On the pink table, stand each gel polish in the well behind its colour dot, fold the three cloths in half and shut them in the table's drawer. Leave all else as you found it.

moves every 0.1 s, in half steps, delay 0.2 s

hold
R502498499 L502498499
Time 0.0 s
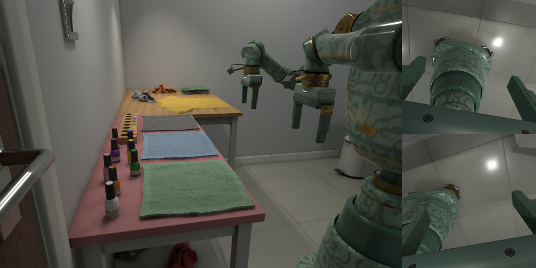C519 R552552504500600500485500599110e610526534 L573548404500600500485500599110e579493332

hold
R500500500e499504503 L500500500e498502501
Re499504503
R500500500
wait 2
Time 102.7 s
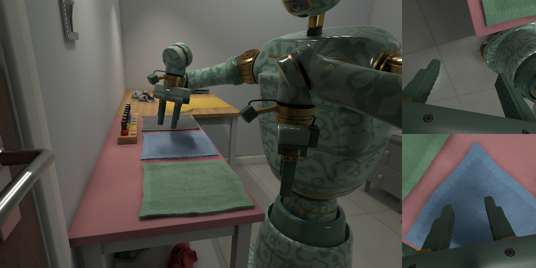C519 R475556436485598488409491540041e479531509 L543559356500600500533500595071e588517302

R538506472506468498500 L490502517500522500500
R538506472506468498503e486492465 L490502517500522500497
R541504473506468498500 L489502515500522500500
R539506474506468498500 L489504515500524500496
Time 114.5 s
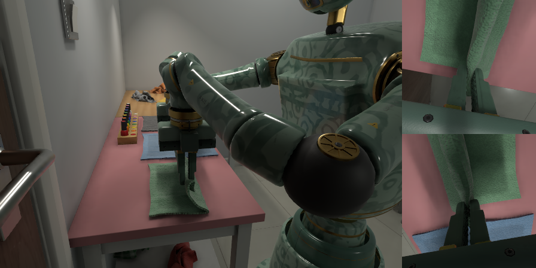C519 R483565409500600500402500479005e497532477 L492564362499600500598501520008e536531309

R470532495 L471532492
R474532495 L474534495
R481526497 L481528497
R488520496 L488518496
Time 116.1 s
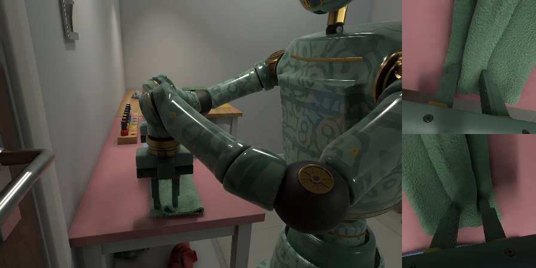C519 R473577407500600500402500479028e501543471 L482576360499600500598501520028e536540315

R472500494 L471502492e488502520
R469500493 L467500492498500501500
R467500494499500503500 L467500492
R467500494 L468502491
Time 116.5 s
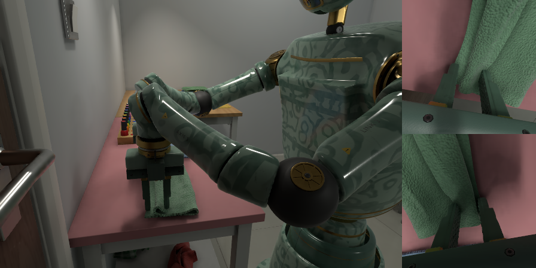C519 R467577406500600500402500479025e500542468 L476576359500600500598500520028e534540319

R469500493501500502503 L469502493
R469502493 L467500492
R469498493 L467498494
R476480494498500501500 L476482494
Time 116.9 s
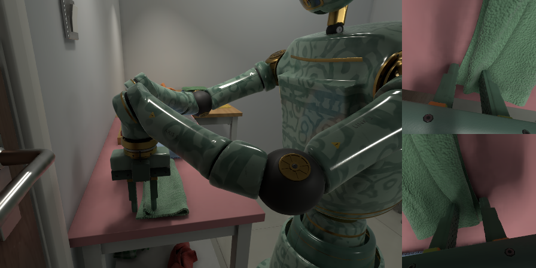C519 R461577404500600500402500479029e500541463 L469576357500600500598500520028e531539324

R488462496498500501504 L488462496501500502505
R504448500 L502448499
R514446503 L512446502
R512464502 L510464503
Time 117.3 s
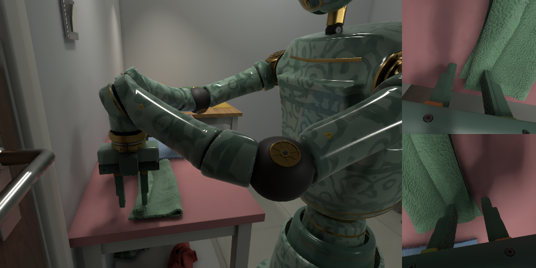C519 R458570404500600500402500480033e498536461 L466569357499600500598501520033e529534324

R505488502
hold
hold
hold
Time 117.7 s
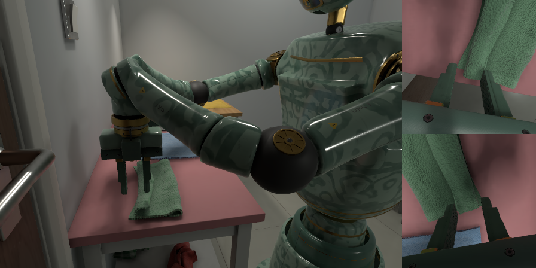C519 R459566404499600500402499480033e497533463 L467565357499600500598501520033e529531323

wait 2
R502506499500500500505 L505506502500500500503
R502516499500500500514 L507516506500500500508
R503526501 L509526505
R504532500 L509530507499500498500e507526508
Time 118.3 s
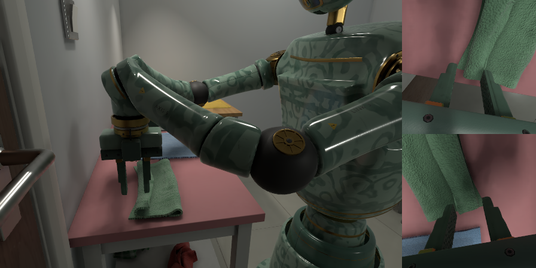C519 R459567404499600500402499480047e497534463 L468566357499600500598501520041e529533323

R504536500502500499500 L509534505
R502534499 L506534504
R500528500 L503528503
R502518499498500501503 L501520502
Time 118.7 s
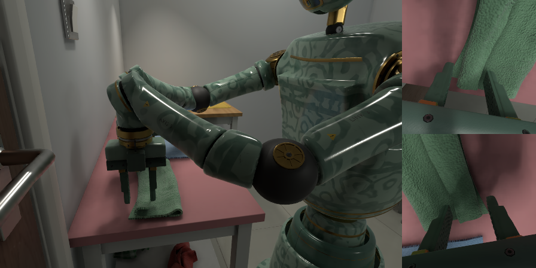C519 R460574404500600500402500480047e499539462 L469573358500600500598500520041e531538324

R503508501
R503502501500500500500
R500500500
hold
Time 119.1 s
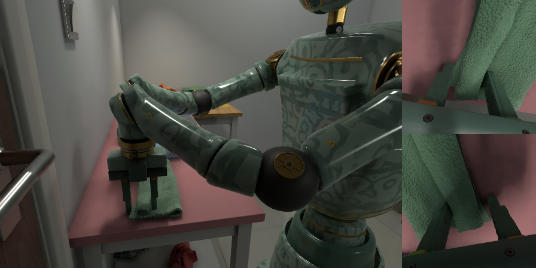C519 R460578404500600500402500479050e500541462 L470576359500600500598500520041e531539325

hold
hold
R504500500500500500491 L504500500500498500495
R507500502500500500483 L507498502500498500490
R510500503 L507498502
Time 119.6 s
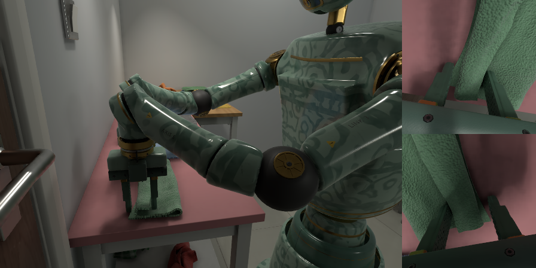C519 R460578404500600500402500480041e500541462 L470577359500600500598500521037e531539325

R510500503500500500492 L507500502501500502490
R510500503 L510500503
R510500503500500500492 L507500502500500500493
R510500503 L507500502
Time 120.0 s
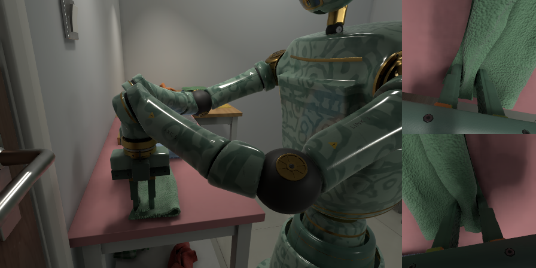C519 R462578404500600500402500480024e500541464 L471576359500600500598500521021e532540323

R507500502500500500493 L507500502500500500494
R509500501 L509500501
R510500503500500500495 L509500501500500500494
R510500503500500500495 L508500503500502500494
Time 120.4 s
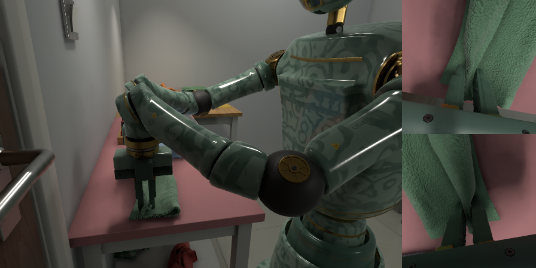C519 R463578404500600500402500480010e500541465 L472576359500600500598500521012e532540322

R508500503 L507500502
R505500502
hold
L503502501499498498490
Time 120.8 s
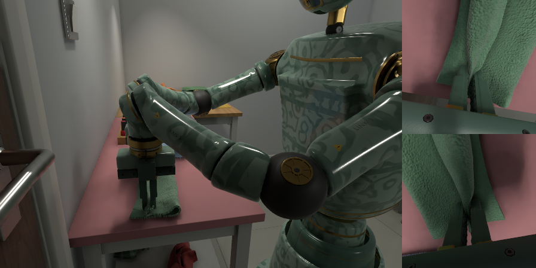C519 R465578405500600500402500480007e500541466 L474576359499600500598501520006e533540322

hold
L503500501500500500500
hold
hold
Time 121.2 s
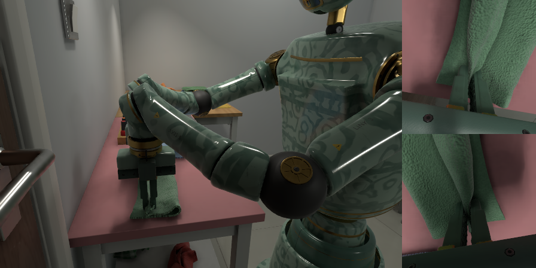C519 R465578405500600500402500480007e500541466 L474576360500600500598500521005e533540322

R507484502 L507486502
R514470503 L514470503
R524458506 L521458505
R528456506 L526456507
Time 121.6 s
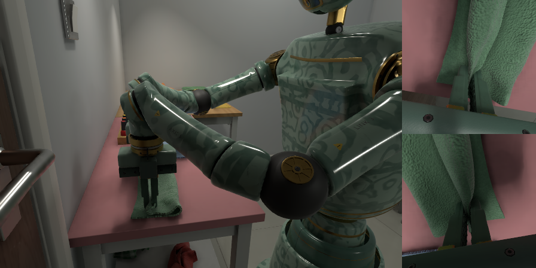C519 R466575405500600500402500480007e499539467 L475574360500600500598500521005e532538320

R519472505 L519472503
R507490502 L507490502
hold
hold
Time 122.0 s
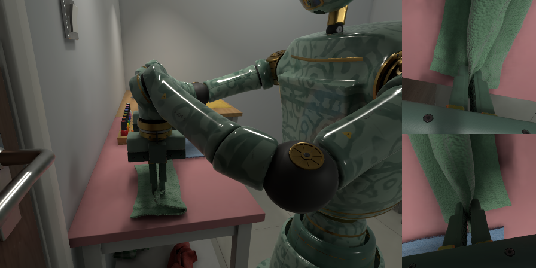C519 R470569406500600500402500480007e497535470 L479568361500600500598500521005e532534317

hold
R510490503 L512492502
R519482503 L521484505
R528472506 L531476507
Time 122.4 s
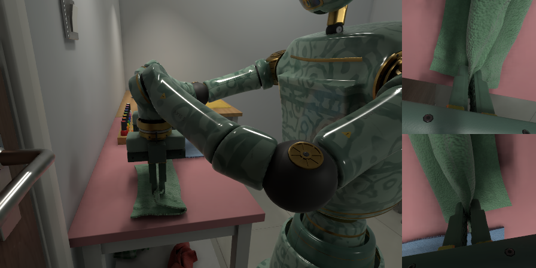C519 R470569406500600500402500480007e497534471 L479567361500600500598500521005e532534316

R535470508 L538472509
R542478509e497486519 L542478509501500497500e507486480
R548488511e499494520 L547486509
R548498511 L547498509
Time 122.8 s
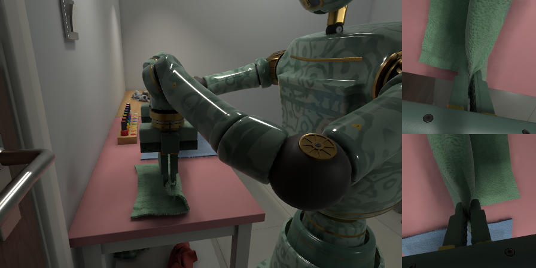C519 R477563407500600500402500480007e496530475 L487562362500600500598500521005e534530312

R547506509 L545506510
R545516510 L545514510
R542522509 L545522510
R538528509 L540526510
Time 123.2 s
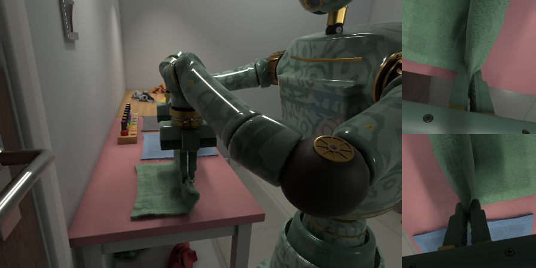C519 R486564409500600500402499480007e496530478 L495563364500600500598500521005e535530308

R538532509 L538530509
R535532508e514530507 L535532508e517532495
R533532506502500499500e513532506 L533534506
R526526505 L526526507
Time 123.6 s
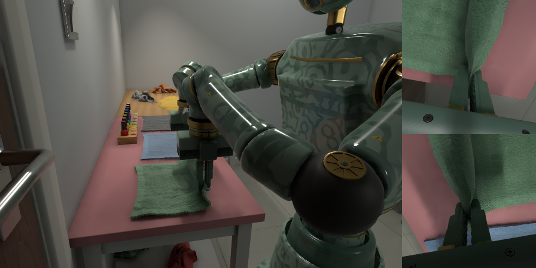C519 R495571411500600500402500480007e499536482 L505570366500600500598500521005e539535306

R519520505500500500526 L519518505500500500528
R512508504 L514508503
R508498503500500500536 L509500501500500500538
R503476501 L502478499
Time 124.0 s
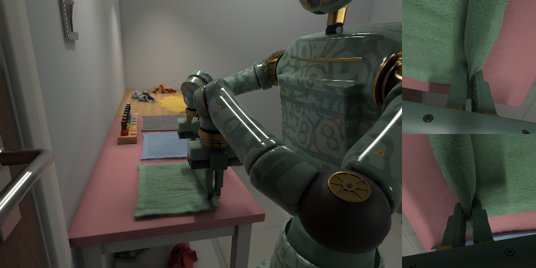C519 R499576412500600500402500480033e501540483 L509575367500600500598500521033e541539305

R495458498500500500503 L493458498500500500503
R474452493 L474452495
R452460489 L453460491
R438484486e496496478 L437484486e486496519
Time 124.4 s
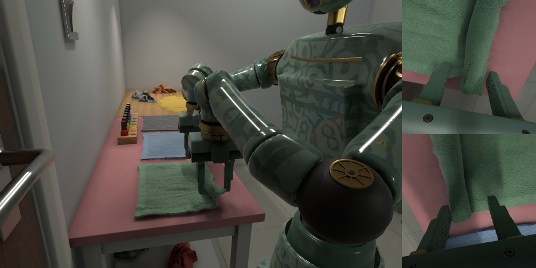C519 R497569412500600500402500480049e498533482 L507568367500600500598500521049e539533305

R435504487 L434504485e488514524
R460510492 L461510490e493514516
R486504497 L488502496
hold
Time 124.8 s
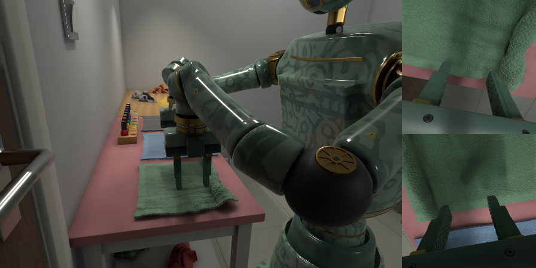C519 R485568409501600500402501480049e497534478 L495567364501600500598499521049e536533308

hold
hold
hold
hold
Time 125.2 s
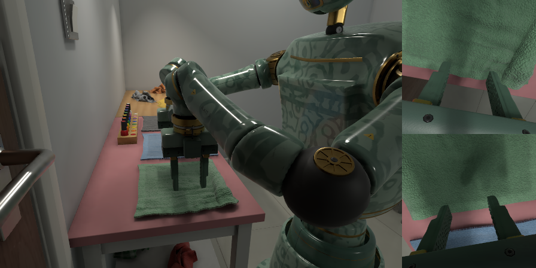C519 R485568409500600500402500480049e498534478 L495567364500600500598500521049e536533309

hold
L500500500
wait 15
R504510500 L503510501
R507524502 L505524502
R509538501 L508538503
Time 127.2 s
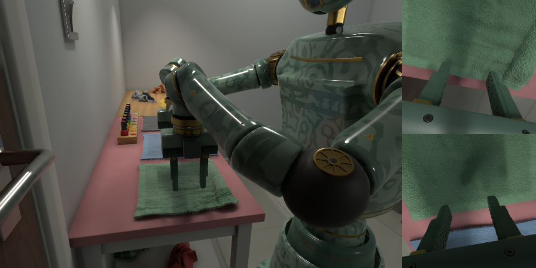C519 R486569409500600500402500480049e498535478 L495567364500600500598500521049e537534309

R509546501 L508546503
R506538500 L505540502
R503526501 L503526501e512528508
R501514502 L502512499
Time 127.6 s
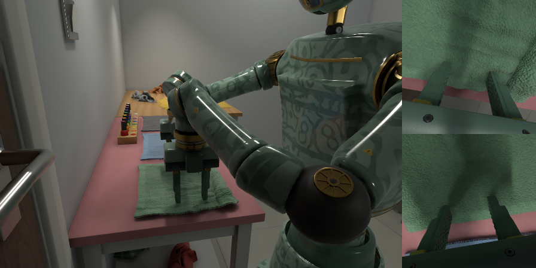C519 R487577409500600500402500480049e501541478 L496576364500600500598500521049e539541310

R503504501500500500497 L502504499500500500497
hold
L502504499
hold
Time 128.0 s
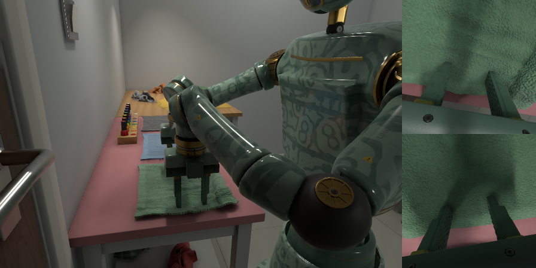C519 R487579409500600500402500479046e501543478 L496577364500600501598500521046e540543310

R500502500
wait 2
R501502502500500500497 L502504499500500500497
hold
R500502500500500500497 L502502499499500498497
hold
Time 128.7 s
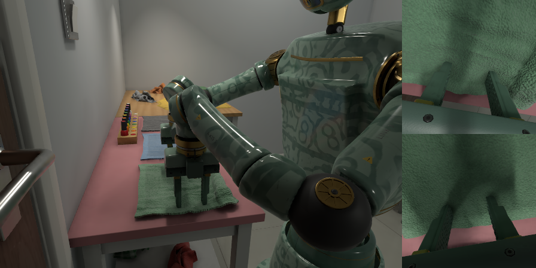C519 R487579409500600500402500479044e501543479 L496577364499600501598500521044e540543310

L500504500500500500497
hold
R500502500500500500497 L502502499499500498497
hold
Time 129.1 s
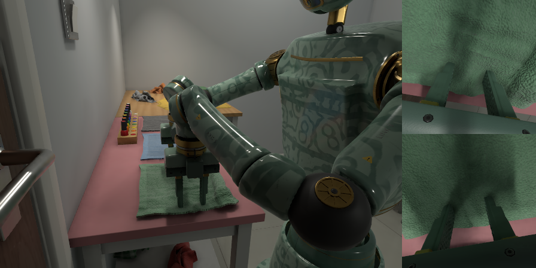C519 R487579409500600500402500479041e501543478 L496577364500600500598500521040e540543310

R500502500500500500497 L502504499500500500497
hold
R501502502500500500497
hold
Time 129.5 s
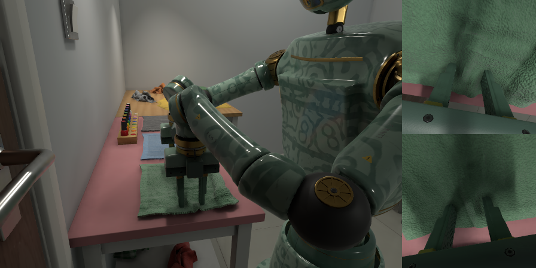C519 R487579409500600500402500479036e501543478 L496577364500600500598500521035e540543310

R500502500502500499497 L502502499499500498497
hold
R502502499500500500497 L500504500500500500497
hold
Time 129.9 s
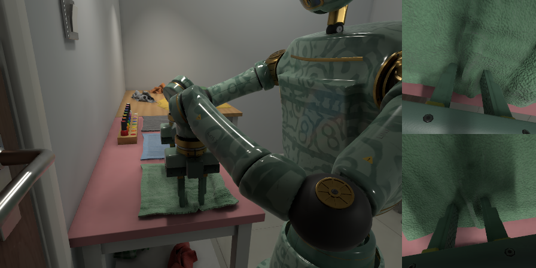C519 R487579409500600500402500479031e501542478 L496577364500600500598500521032e540542310

R503502501500500500497 L502502499500500500497
hold
R500502500
R500502500499500498497 L500502500499500498497
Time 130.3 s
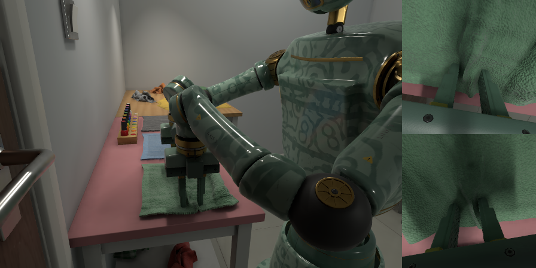C519 R487579409500600500402500479026e501542478 L496577364500600500598500521027e540543310

hold
R501504502500500500497 L500504500500500500497
hold
L502502499500500500497
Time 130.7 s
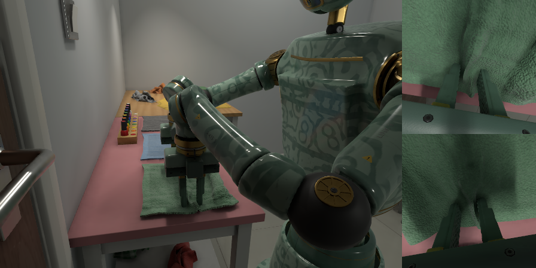C519 R487579409500600500402500479021e501543478 L496577364500600500598500521022e540542310

hold
hold
R501502502502500499497 L502504499500500500497
hold
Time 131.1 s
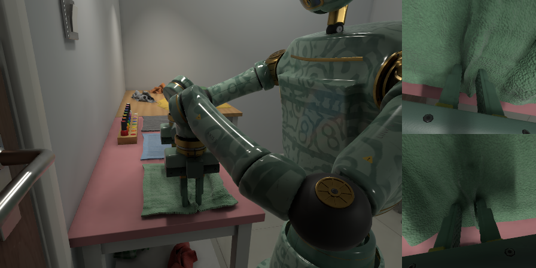C519 R487579409500600500402500479021e501543479 L496577364500600500598500521020e540542310

R500502500500500500497 L503502501499502498497
hold
R503502501500500500497 L500504500500500500497
hold
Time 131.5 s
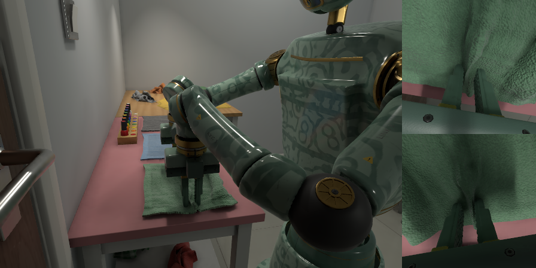C519 R487579409500600500402500479016e501542478 L496577364500600500598500521015e540542310

hold
hold
hold
R500500500500500500500 L500500500
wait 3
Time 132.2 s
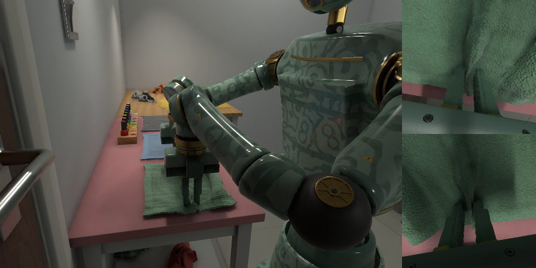C519 R487579409499600500402499479014e501542478 L496577364500600500598500521013e540542310

hold
R500502500500500500497 L500502500500500500497
hold
R503502501500500500497
L503502501500500500497
R503502501500500500497
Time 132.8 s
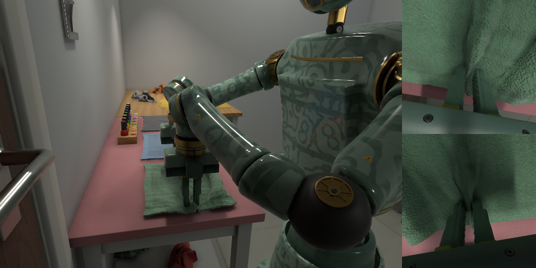C519 R487579409499600500402499479009e501543478 L496577364500600500598500521012e540542310

hold
hold
L502502499500500500497
L502502499500500500507
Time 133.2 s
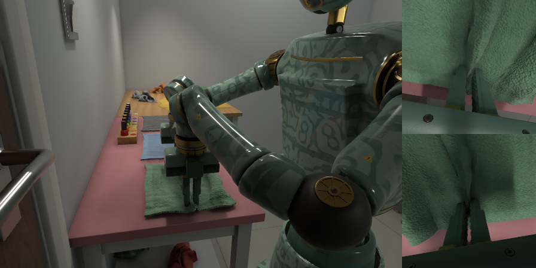C519 R487578409499600500402499479006e501543479 L496577364499600500598501521009e540542310

L500502500500500500497
hold
R502500499
R503492501 L502492499
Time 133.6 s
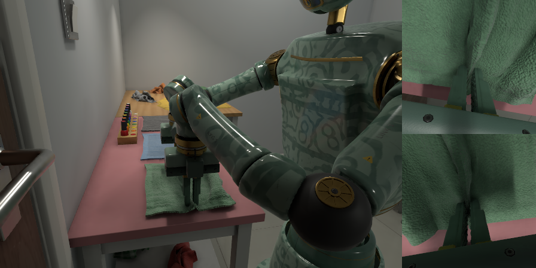C519 R487578409499600499402499479006e501543479 L496577365499600500598501521006e540542310

R503480501 L502480499
R500464500 L500464500500500500507
R500454500 L500454500
R503450501 L502450499
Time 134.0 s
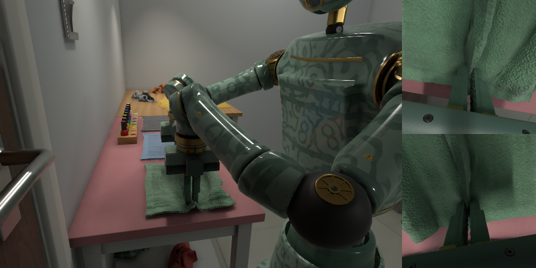C519 R487576409499600500402499479005e500539479 L496575365499600500598501521006e539539309

R503450501 L502450499
R500450500 L500452500
R500452500e490464496 L500452500e488464498
R500452500 L500452500e491464499
